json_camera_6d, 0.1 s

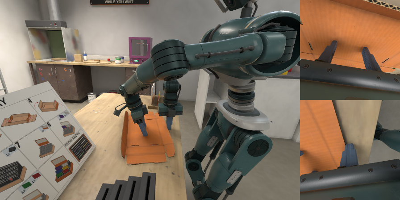R 94 133 743, 0 93 36, 99 -4 10, 0. L -27 137 711, 31 88 37, -10 -36 93, 64. Base. Camera 399, 2 -93 -36
{"right": {"position": [0.094, 0.133, 0.743], "rotation": [-0.105, -0.360, 0.927, 0.994, -0.041, 0.097], "gripper": 0.000}, "left": {"position": [-0.027, 0.137, 0.711], "rotation": [-0.945, 0.326, 0.024, -0.099, -0.356, 0.929], "gripper": 0.064}, "base": [0.000, 0.000, 0.000]}

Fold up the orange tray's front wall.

{"right": {"position": [0.080, 0.125, 0.740], "rotation": [-0.096, -0.362, 0.927, 0.995, -0.020, 0.096], "gripper": 0.000}, "left": {"position": [-0.022, 0.147, 0.715], "rotation": [-0.941, 0.337, 0.029, -0.099, -0.355, 0.930], "gripper": 0.064}, "base": [0.000, 0.000, 0.000]}
